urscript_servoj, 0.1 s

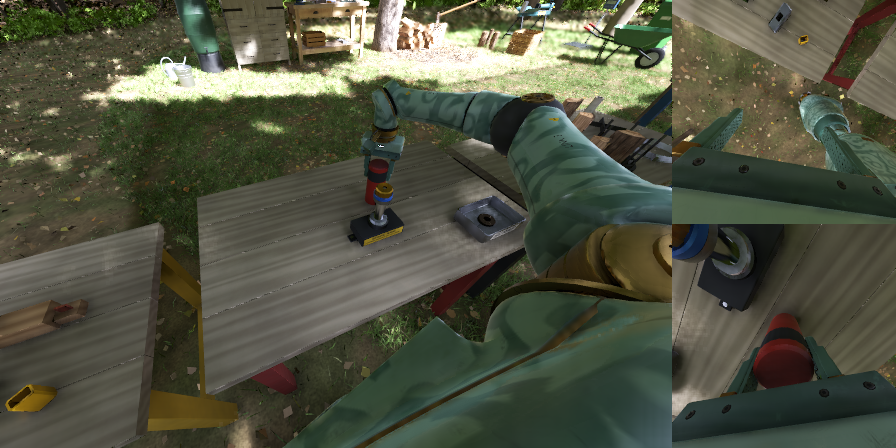R joints 97 57 -97 66 -117 97 34, 558 -477 109, -1 1 -100, 82 57 -1, 58. L joints 126 -8 64 96 -3 149 18, 333 481 446, 0 0 -100, 0 -100 0, 110. Torso joints 279. Base. Head -34 49. Camera 156 -45 531, 54 -37 -75, -56 -83 0
servoj([1.6934, 1.0031, -1.6991, 1.1509, -2.0360, 1.6973, 0.5890]) # right
rq_move(120) # right
servoj([2.2004, -0.1425, 1.1240, 1.6807, -0.0519, 2.6022, 0.3146]) # left
rq_move(0) # left
set_torso([0.279])
set_base([0.000, 0.000, 0.0000])
set_head([-0.6000, 0.8514])

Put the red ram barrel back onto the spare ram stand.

servoj([1.8242, 1.0160, -1.7874, 1.1850, -2.0076, 1.7500, 0.2471]) # right
rq_move(149) # right
servoj([2.2005, -0.1391, 1.1237, 1.6818, -0.0499, 2.6002, 0.3125]) # left
set_base([0.000, 0.000, -0.0002])
